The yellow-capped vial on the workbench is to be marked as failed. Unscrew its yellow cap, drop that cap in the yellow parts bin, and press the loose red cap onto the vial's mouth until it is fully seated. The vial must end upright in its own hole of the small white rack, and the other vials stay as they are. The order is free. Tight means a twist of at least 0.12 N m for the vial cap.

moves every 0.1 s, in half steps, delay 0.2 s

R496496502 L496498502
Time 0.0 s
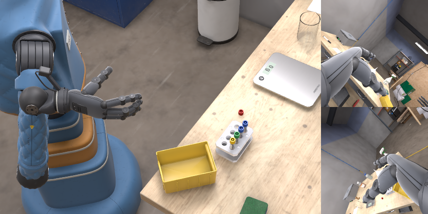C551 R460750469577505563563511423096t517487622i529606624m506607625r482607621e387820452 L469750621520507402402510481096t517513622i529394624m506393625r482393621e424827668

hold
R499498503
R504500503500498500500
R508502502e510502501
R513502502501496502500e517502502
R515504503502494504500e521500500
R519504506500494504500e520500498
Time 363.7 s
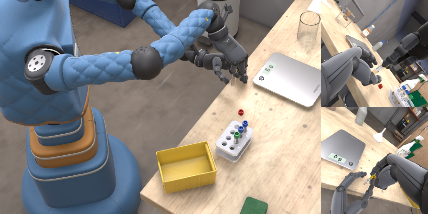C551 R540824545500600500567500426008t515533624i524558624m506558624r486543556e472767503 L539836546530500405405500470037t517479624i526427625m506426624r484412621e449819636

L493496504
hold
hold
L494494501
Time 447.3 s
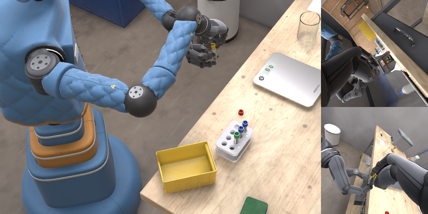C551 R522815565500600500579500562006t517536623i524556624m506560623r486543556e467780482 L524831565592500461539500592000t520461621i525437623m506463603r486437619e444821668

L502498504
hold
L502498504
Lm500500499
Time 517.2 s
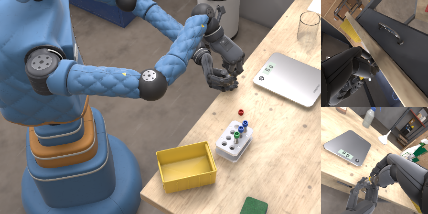C551 R538828549502600501574499433000t517542622i524554625m506557625r487540559e474787500 L541845550593496462537492592000t525451620i525440623m506469587r486442621e448822637

hold
Rr500502499
hold
hold
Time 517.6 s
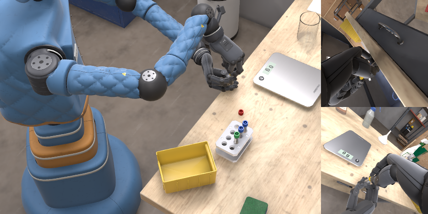C551 R538828549502600501574499433000t517542622i524554625m506557625r487541557e474787500 L541845550593496462537492592000t525451620i525440623m506469587r486442621e448822637

R494538497
hold
R494542497
hold
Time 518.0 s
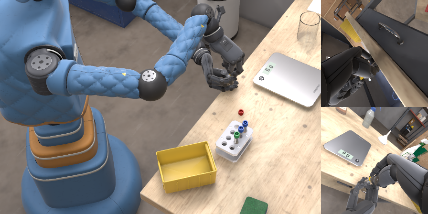C551 R538828549502600501574499433000t517542622i524555625m506557625r486543556e474787500 L541845550593496462537492592000t525452620i525440623m506469587r486442621e448822637

R494544497
hold
hold
Rt503522489i499487494m500486493
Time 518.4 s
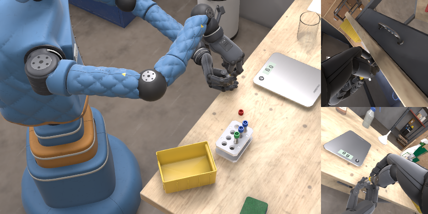C551 R538828549502600501574499433000t517542622i524555625m506557624r486543556e474787500 L541845550593496462537492592000t525452620i525440623m506469587r486442621e448822637

Rt504526487i499484493m500484492
Rt504527487
R492544498
hold
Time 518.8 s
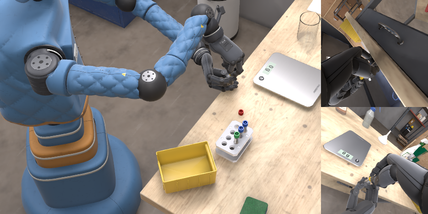C551 R538828549502600501574499433000t516542622i524554624m506557624r486543556e474787500 L541845550593496462537492592000t525452620i525440623m506469587r486442621e448822637

hold
hold
hold
hold
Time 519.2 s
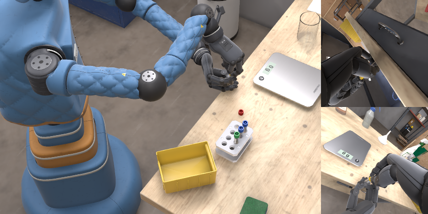C551 R538828549503600501574498433000t516542622i524554624m506557625r486543556e474787500 L541845550593496462537492592000t525452620i525440623m506469587r486442621e448822637

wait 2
R492544498498490505500
R492544498498480505500
R492544498497474506500
R492544498496470505500
R492544498497466504500e493514470
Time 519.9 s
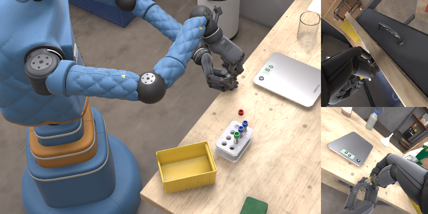C551 R538828549503600501581498442000t517542622i524554624m506557625r486543556e473787497 L541845550593496462537492592000t525452620i525440623m506469587r486442621e448822637

R491544496498464505500e492512468
R493544495497464506500
R493544495497464506500
R491544496497468506500
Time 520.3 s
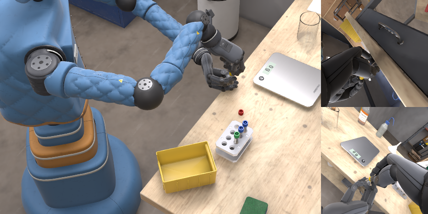C551 R538828549503600501593498464000t517542622i524554624m506557625r486543556e472786491 L541845550593496463537492592000t525452620i525440623m506468588r486442621e448822637

R491546496497472506500
R491546496498476505500
R493546495497480504500
R491546496496488505500
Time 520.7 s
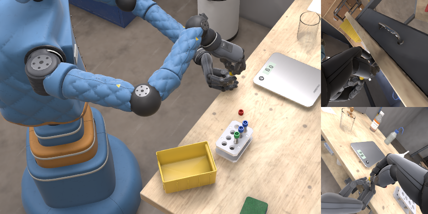C551 R538828549503600501599497484000t519542622i524554625m506556625r486543556e470787486 L541844550593495463537492593000t525453621i525441623m506468588r486443620e448822637

hold
hold
R493546495497492506500 L500498500500500504500
R492546493497486506500 L500498500502500508500
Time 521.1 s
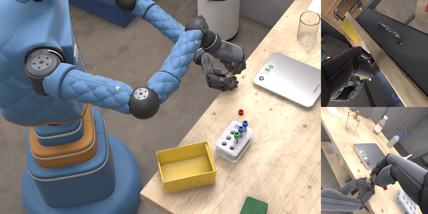C551 R538828550503600501599497488000t519542622i524554625m506556625r486543556e469787485 L541844550593495463537492593000t525453621i525440623m506468588r487443620e448822637

R490546494497484506500 L499496498504500511500
R489546497497484506500 L500496500505500513500
R489548497495482507500 L500496500505500513500
R489548497494482506500 L500496500506500515500
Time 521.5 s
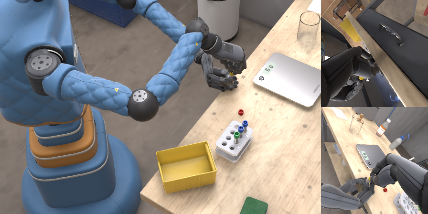C551 R538828549503600502600497498000t519542622i524555625m506556625r486543556e468788483 L541845550593502463537492592000t525454621i525440623m506468587r487444620e450819639

R488548495496484505500 L502496499505500518500m500496506r501506497
R489548497497484506500 L502496499505498518500m500494509r501507496
R487548498496484509500 L502496499507498517500r501508496
R487550498495484507500e497512495 L503496501507500517500t501487494
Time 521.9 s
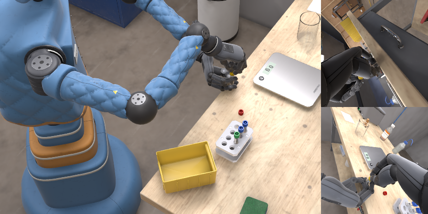C551 R538828549504600502600496508000t519543622i524555625m506557625r486543556e467788481 L540845550592512464538492592000t525455622i525440623m506468586r487445619e452814639

R486550499497484506500 L503496501506500515500m500494510
R485550497497482506500 L503496501504498516500i499512495r501507497
R486550499495482507500 L503496501504498516500
R486550499496484509500 L505496502505498513500
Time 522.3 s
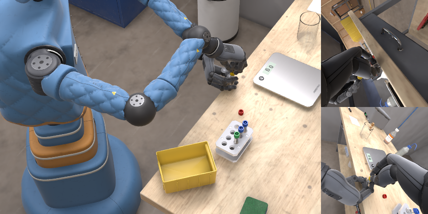C551 R538828549504600502598495520000t519543622i524555625m506557625r486543556e466788479 L540845549591523465538492592000t524456622i525439624m506468585r487448618e454806638

R486550499496484509500 L505496502504498511500
R486550499495484507500 L505496502503498510500
R484550500495482507500
R484550500496484509500
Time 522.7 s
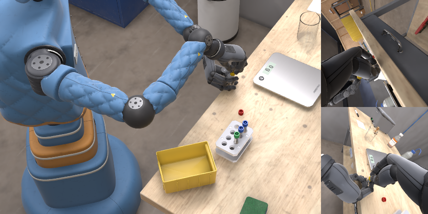C551 R538828549504600502595495529000t518543622i524556625m506557625r486543556e466788478 L540845549590528466538492592000t524457622i525438624m506468585r487450618e454802637

R486550499496490509500
hold
hold
Lt501490496i499507500m500496509r501507495
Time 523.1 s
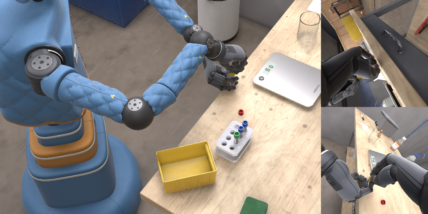C551 R538828549504600502593495537000t519544622i524556625m506557625r486543556e465789477 L540845549590529466538492592000t524457622i525438624m506468585r487450618e454801636

Lt502482491i499513495m500494510r501511493
hold
hold
Li499512495m500494510
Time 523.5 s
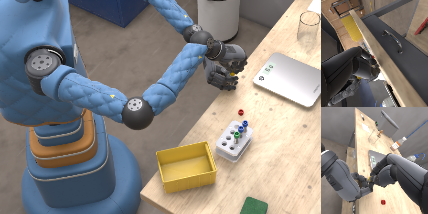C551 R538828549504600502593495537000t518543622i524556625m506557625r486543556e465789477 L540845549589529466538492592000t524458622i525439624m506468584r487452617e454801636

Lr501509495
hold
hold
hold
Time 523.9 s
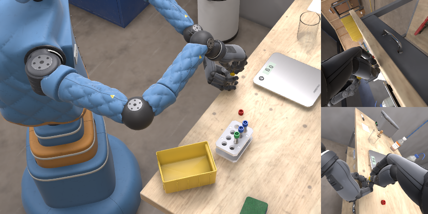C551 R538828549504600502593495537000t518543622i524556625m506557625r486543556e465789477 L540845549589529466538492592000t524458622i525439624m506468583r487452617e455801636

R486554499
hold
R483558498
hold
R485560497494498510500
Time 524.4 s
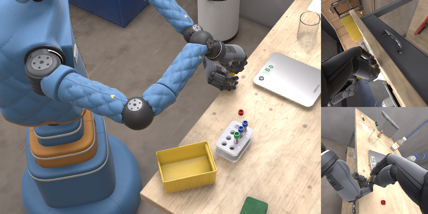C551 R538828549505600502593495537000t518544622i524556625m506558625r486543556e465789477 L540845549589529466538492592000t524458622i525439624m506468583r487452617e455801636

R486562499
hold
hold
R485562497494490510500
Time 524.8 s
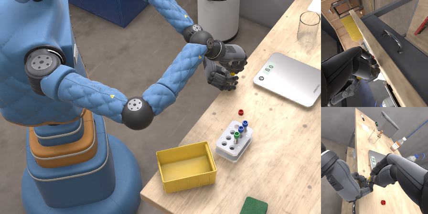C551 R538828549505600502593495537000t518544622i524556625m506558625r486543556e465789477 L540845549589529466538492592000t524457622i525439624m506468583r487452617e454801636

R483562498494480510500
R482562496494472510500
R484562495494468510500
R484562495494466510500
